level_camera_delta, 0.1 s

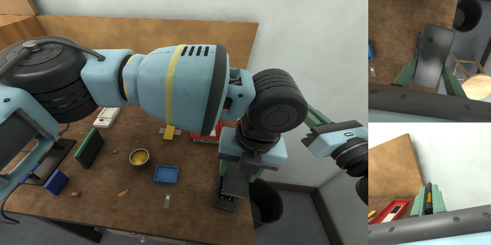R 304 266 312, -21 0 98, 98 1 21, 12. L 123 348 181, 0 100 0, 97 0 -25, 55. Base. Head 8 45. Camera 411, 0 71 71, 100 0 0

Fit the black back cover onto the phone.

R500500500500500500488 L493510494501500500490
